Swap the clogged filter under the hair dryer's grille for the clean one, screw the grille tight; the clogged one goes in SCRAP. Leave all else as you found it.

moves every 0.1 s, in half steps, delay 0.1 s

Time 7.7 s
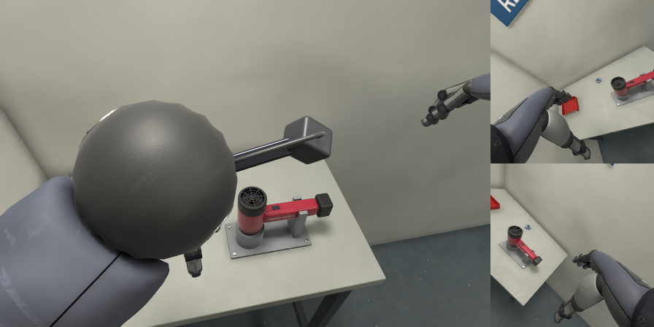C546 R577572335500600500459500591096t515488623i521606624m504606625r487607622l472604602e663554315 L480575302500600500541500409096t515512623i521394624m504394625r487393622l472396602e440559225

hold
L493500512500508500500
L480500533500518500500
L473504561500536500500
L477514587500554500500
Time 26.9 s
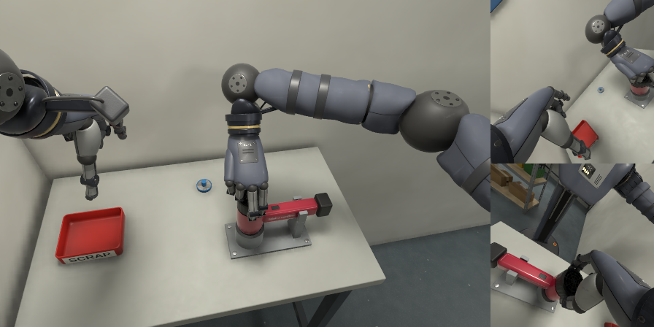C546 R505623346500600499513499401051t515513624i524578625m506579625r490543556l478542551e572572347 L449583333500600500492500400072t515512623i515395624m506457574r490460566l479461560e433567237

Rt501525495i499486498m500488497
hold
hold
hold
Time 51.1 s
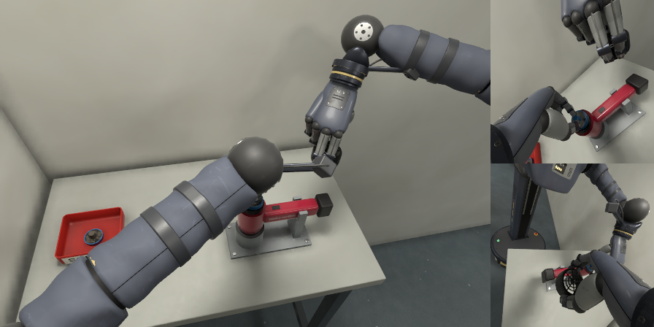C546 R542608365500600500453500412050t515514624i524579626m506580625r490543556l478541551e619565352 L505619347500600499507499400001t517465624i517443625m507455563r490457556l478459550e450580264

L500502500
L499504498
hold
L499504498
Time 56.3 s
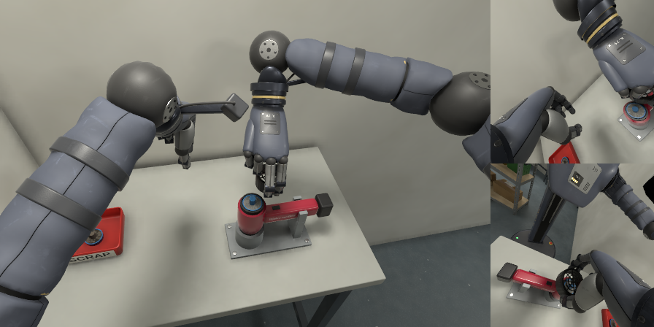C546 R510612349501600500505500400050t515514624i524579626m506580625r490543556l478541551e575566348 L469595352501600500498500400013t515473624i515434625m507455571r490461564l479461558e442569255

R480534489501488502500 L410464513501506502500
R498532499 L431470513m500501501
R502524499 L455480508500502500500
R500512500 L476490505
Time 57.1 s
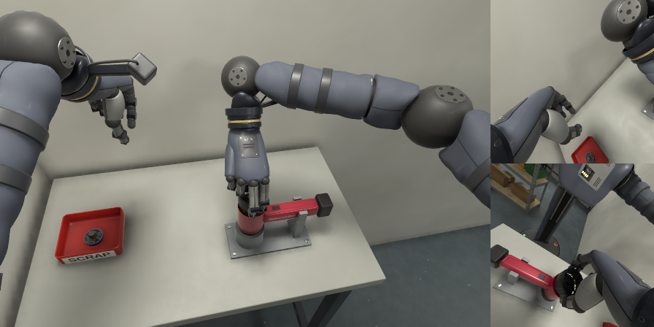C546 R505620346500600500514500401050t515514624i524579626m506580625r490543556l478541551e572570347 L449587355500600500495500400012t515473624i515434625m506457574r490460566l479461559e443566256

R500506500
R499510498498500499500
R500510500
R498506501
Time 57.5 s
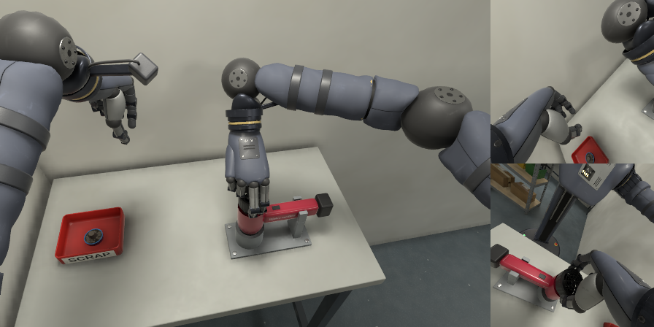C546 R505621346500600499514499401050t515514624i524579626m506580625r490543556l478541551e571571347 L450587355500600500495500400012t515473624i515434625m507456575r490460566l479461559e443566256

hold
R499500496
R501500496
R503500497
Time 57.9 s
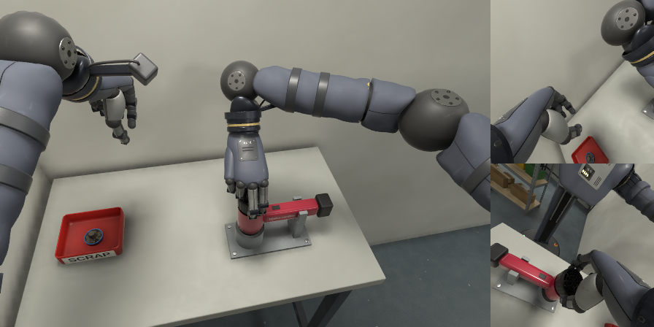C546 R505622346500600499514499401050t516514624i524579626m506580625r490543556l478541551e571571347 L450587355500600500495500400012t515473624i515434625m507456575r490460566l479461559e443566256

R504500501i498488498
R503498503
R501500504
R499502502
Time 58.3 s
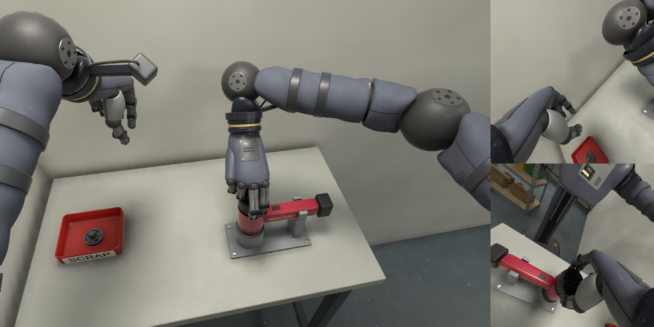C546 R505622346500600499514499401050t515514624i523579626m506580625r490543556l478541551e572571347 L449587355500600500495500400012t515473624i515434625m507456575r490460566l479461559e443566256

R498502501
R499502498
R501502498
hold
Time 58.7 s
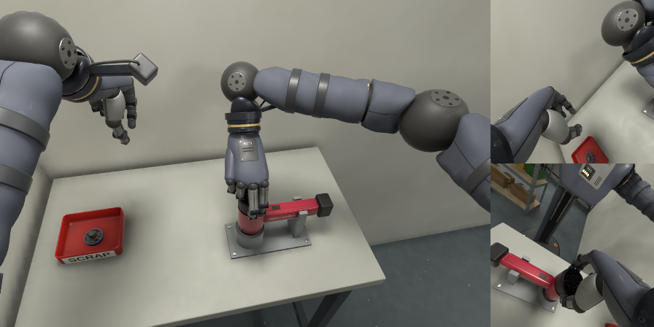C546 R505622346500600499514499401050t516514624i523579626m506580625r490543556l478541551e571571347 L450587355500600500495500400012t515473624i515434625m507456575r490460566l479461559e443566256

hold
R500502500500524500500
R500502500500550500500e550498517 L500500500
R502502499500576500500
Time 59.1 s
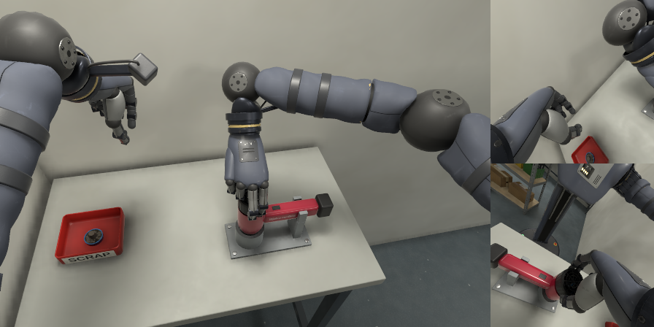C546 R505623346500600500502500400050t516514624i523579625m506580625r490543556l478541551e576571349 L449587355500600500495500400012t515473624i515434625m507456575r490460566l479461559e443566256

R502502499500596500500e598492525 Le500502500
R502502499500604500500
R502502499500606500500e597476512
R502502499500604500500
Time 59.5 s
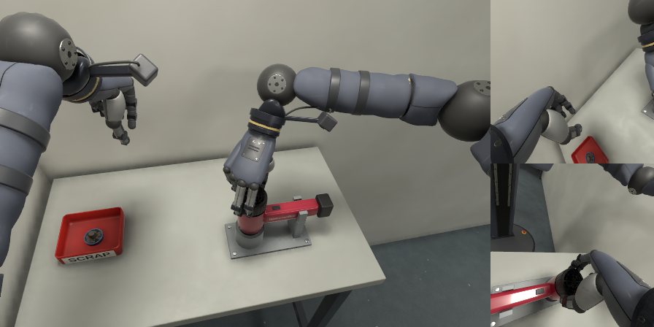C546 R505623346501600500446500416050t515514624i523579625m506580625r490543556l478541551e591570352 L450587355500600500495500400012t515473624i515434625m507456575r490460566l479461559e443566256

R502502499500600500500e568446498
R500502500501588502500
R502502499501574502500e520432488
R502502499500566500500
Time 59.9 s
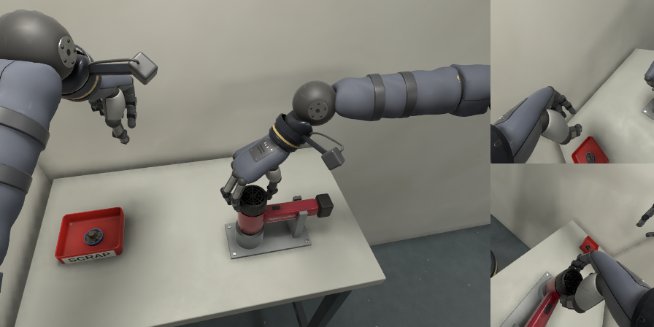C546 R505623346500600500402500478050t515514624i523579625m506580625r490543556l478541551e606556352 L450587355500600500495500400012t515473624i515434625m507456575r490460566l479461559e443566256

R502502499499562498500
R502502499499562498500t501526495i499487498m501486497e489464491
R502502499499562498500e494502502
R502502499499568498500e486538510
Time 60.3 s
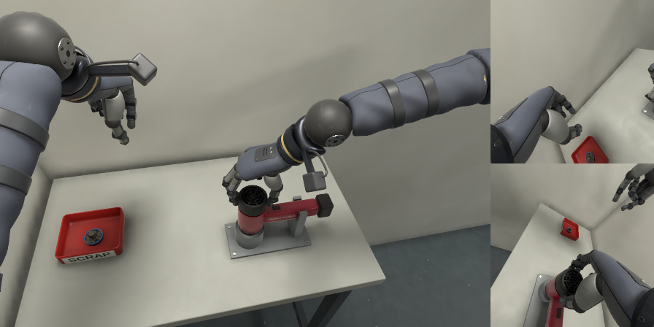C546 R505623346500600499402500518050t515514624i523579625m506580625r490543556l478541551e605548350 L449587355500600500495500400012t515473624i515434625m507456575r490460566l479461559e443566256

R502504499501584498500t503526495e470538511
R502502499501600498500
R500502500501606498500
R500502500501606498500e409492486
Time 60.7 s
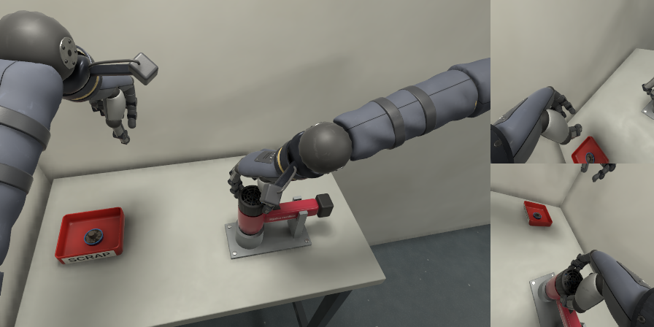C546 R505623346500600499436501577050t516515624i524579625m507580625r490543556l478541551e594553351 L449587355500600500495500400012t515473624i515434625m507456575r490460566l479461559e443566256

R502502499499606498500
R502502499499606498500e401494472
R500502500499606498500e406496468
R500502500499606498500
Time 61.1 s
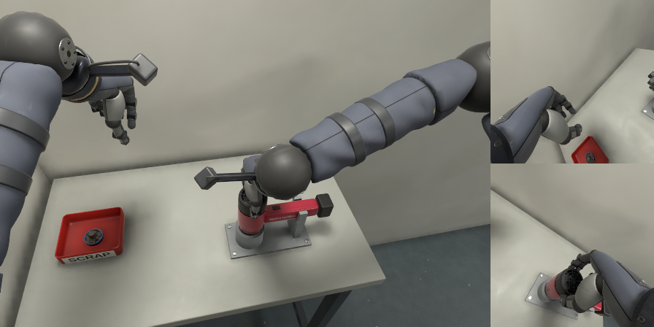C546 R505623346499600499508501600050t516514624i524579625m507580625r490543556l478541551e574552345 L449587355500600500495500400012t515473624i515434625m507456575r490460566l479461559e443566256

R502502499499604498500e428522472
R502504499499604498500e433508467
R502504499499604498500e437492461
R502502499499592498500e451492466
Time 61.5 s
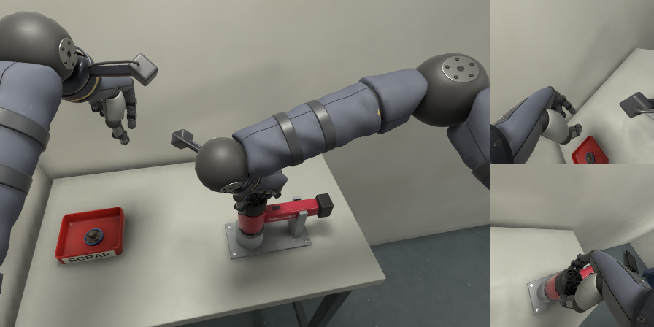C546 R505623346500600500576500565050t516514625i524579625m507580625r490543556l478541551e560553338 L449587355500600500495500400012t515473624i515434625m507456575r490460566l479461559e443566256

R502502499500554500500
hold
hold
hold
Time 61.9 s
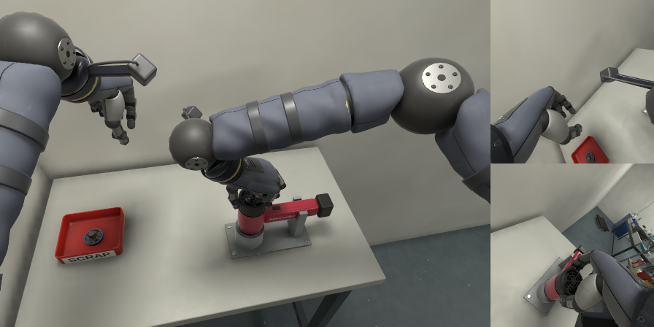C546 R505623346500600500593500536050t516514625i524579625m507580625r490543556l478541551e557553336 L449587355500600500495500400012t515473624i515434625m507456575r490460566l479461559e443566256

R500502500t500518497i499492499m499491498
R500502500500494500500t500504500i500498500m500498500
R500502500500490500500t500499500i500501500m500501500
R500502500498484501500t500498500i500502500m501502500
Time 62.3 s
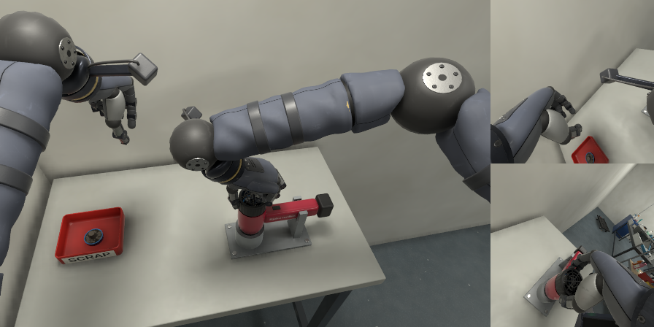C546 R505623346500600500592500540053t517512625i524580625m507580625r490543556l478541551e557553336 L450587355500600500495500400012t515473624i515434625m507456575r490460566l479461559e443566256

R500502500498468501500t500497500i500504500m500504500
R500500500500448500500t499495500i500505500m500505500r500500501l500500501
R500498500501420502500t499495500i500505500r500500503e534466511
R502498499501398502500t499497500i500502500r500499503l501498505
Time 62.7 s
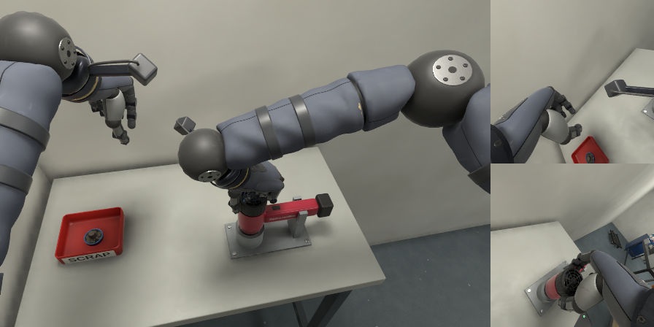C546 R505623346500600499570501571063t516508625i524585625m507585625r490542557l478541552e561549338 L449587355500600500495500400012t515473624i515434625m507456575r490460566l479461559e443566256

R502498499500390500500t499500500r500498507l500499503
R502500499500388500500l501497504e576472527
R502500499501388502500r500500504l501498503
R501500498499388502500r500500502l501499503e595490529
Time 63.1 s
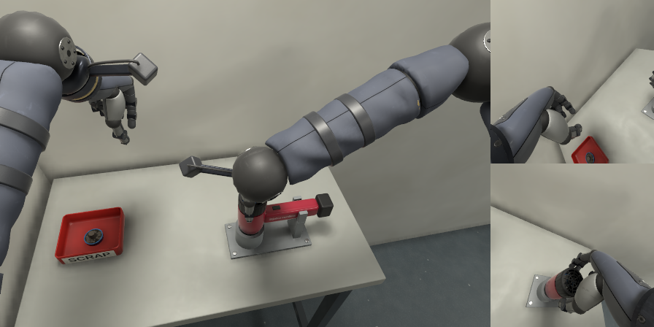C546 R505623346500600500506500600064t515507625i524586625m507586625r490540564l479539556e572544342 L450587355500600500495500400012t515473624i515434625m507456575r490460566l479461559e443566256

R502500499498388501500r500500502
R502498499500388500500e598510523
R502500501501398502500l500501501
R501500502499410502500e562500506
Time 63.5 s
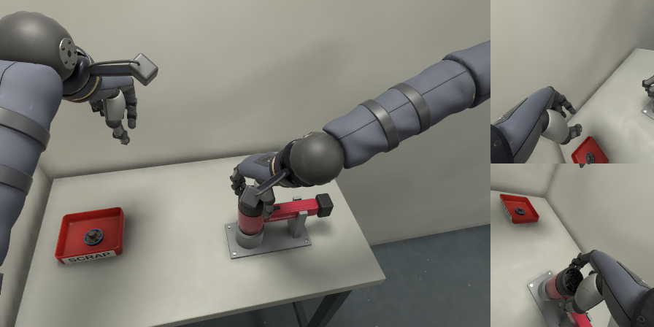C546 R505623346501600500430501572064t515508625i524586625m507586625r490541566l479539559e593544348 L450587355500600500495500400012t515473624i515434625m507456575r490460566l479461559e443566256

R501502502498420501500
R499498502498430501500
R499500502498438501500
R499500504501440502500e520546513
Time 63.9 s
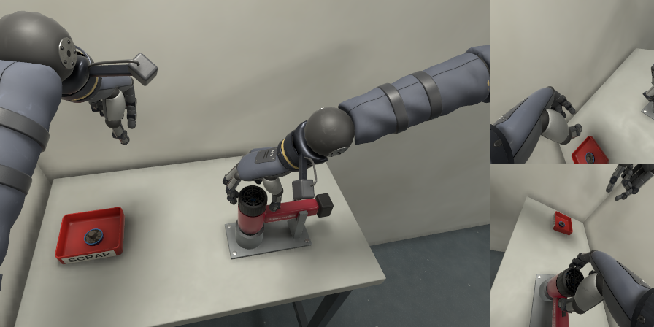C546 R505623346501600499403501523064t515508625i524586625m507586625r490541566l479539559e603545349 L449587355500600500495500400012t515473624i515434625m507456575r490460566l479461559e443566256

R501500502501436502500e522582521
R502500501500430500500
R503500503500426500500
R500500500501418502500
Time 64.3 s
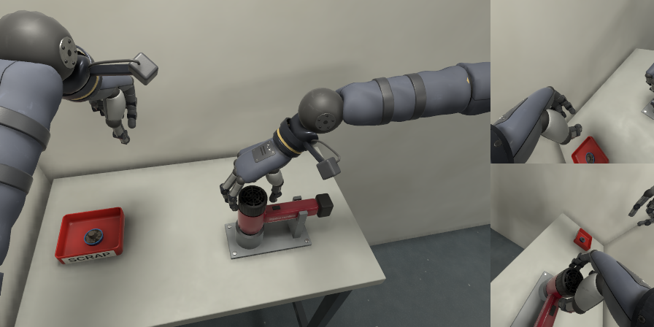C546 R506623346501600499405501469064t515508625i524586625m507586625r490541566l479539559e605562353 L450587355500600500495500400012t515473624i515434625m507456575r490460566l479461559e443566256

R498500499501408502500
R498502501500398500500
R498502501500390500500e406526489
R500500500500386500500
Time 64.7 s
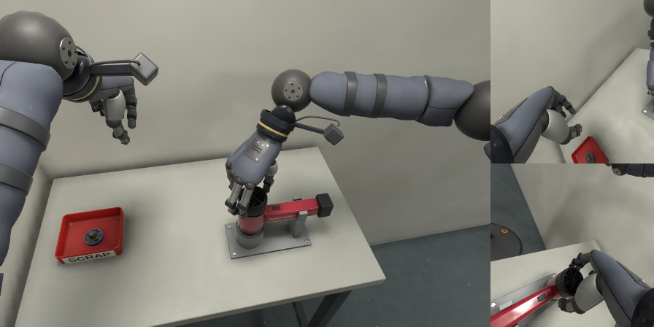C546 R505623346500600499450500413064t515508625i524586625m507586625r490541566l479539559e590572352 L450587355500600500495500400012t515473624i515434625m507456575r490460566l479461559e443566256

R500498500500386500500e386502472
R499500498500404500500
R498498501502446499500
hold
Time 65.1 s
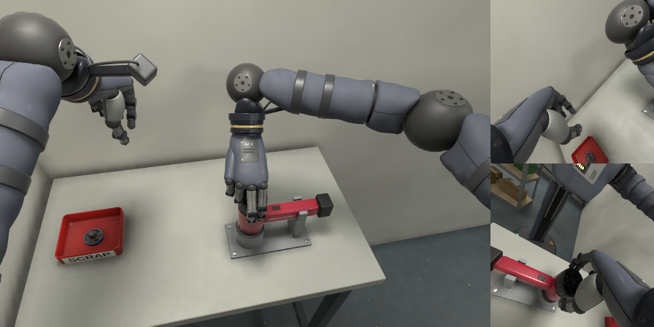C546 R505623346500600498512498401064t515508625i524586625m507586625r490541566l479539559e572572347 L449587355500600500495500400012t515473624i515434625m507456575r490460566l479461559e443566256

hold
hold
hold
R499500498
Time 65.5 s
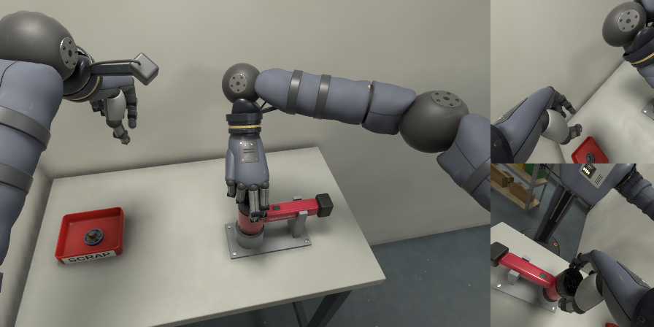C546 R505623347500600499513499401064t515508625i524586625m507586625r490541566l479539559e571572347 L450587355500600500495500400012t515473624i515434625m507456575r490460566l479461559e443566256

R499500498
hold
R500500500
hold
